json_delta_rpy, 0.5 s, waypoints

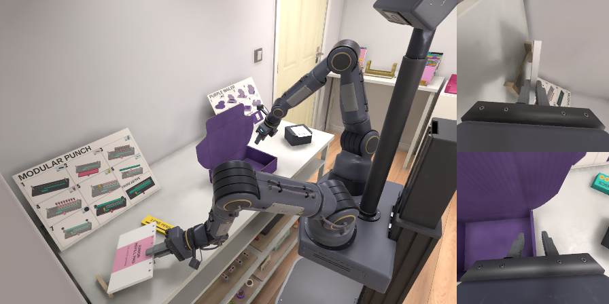R 490 -186 959, 48 -10 -87, -18 -98 1, 36. L 517 517 891, 72 64 -27, 20 18 96, 11. Base. Camera -8 797 1594, 49 -69 -54, -84 -54 -6

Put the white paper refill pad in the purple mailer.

{"right": {"position": {"x": 2.9, "y": -12.9, "z": 12.4}}, "left": {"position": {"x": -15.5, "y": -10.0, "z": 12.5}, "grip": 0.07}}
